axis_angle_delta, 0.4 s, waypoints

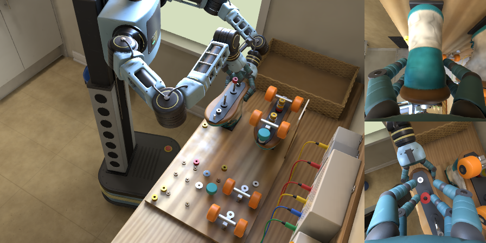R 458 -83 282, 28 34 -90, 77 -64 0, 30, tips 19 -23 131, 19 23 131, -19 18 135, -19 -17 135. L 466 -51 155, -28 -77 -57, 94 -34 0, 66, tips 19 41 131, 19 -41 131, -19 -42 131, -19 42 131. Base. Camera 418 -1084 1118, -11 65 -75, 98 19 2

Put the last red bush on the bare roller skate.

right position: 0.0 0.0 -0.8; gripper: 3.0; thumb: 0.0 0.0 0.0; index: 0.0 0.0 0.0; middle: 0.0 -0.3 -0.1; ring: 0.0 0.3 -0.1
left position: 0.0 0.0 0.0; rotation: 0.18 -0.97 0.17 0.1; gripper: 5.2; thumb: 0.0 -2.9 -0.6; index: 0.0 4.3 -1.2; middle: 0.0 4.3 -1.2; ring: 0.0 -4.4 -1.2
base: 0.0 0.0 0.0
